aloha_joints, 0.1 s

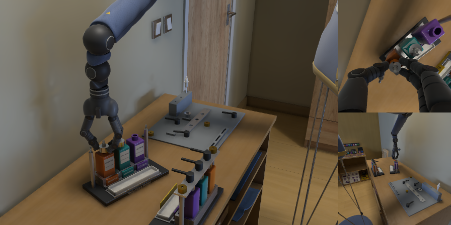R joints 92 19 -117 79 -64 6 -24, 861 -86 163, 0 0 -100, -100 7 0, 23, tips 0 -25 177, 15 20 178, -15 22 178. Torso joints 879. Base. Camera 705 1090 841, -5 -90 -43, -100 5 1
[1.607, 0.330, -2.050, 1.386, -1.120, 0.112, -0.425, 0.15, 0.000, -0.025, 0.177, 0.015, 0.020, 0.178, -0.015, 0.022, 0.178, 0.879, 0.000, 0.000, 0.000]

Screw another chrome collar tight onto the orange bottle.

[1.563, 0.351, -1.965, 1.374, -1.181, 0.067, -0.045, 0.05, 0.000, -0.015, 0.174, 0.015, 0.017, 0.177, -0.015, 0.016, 0.176, 0.879, 0.000, 0.000, 0.000]
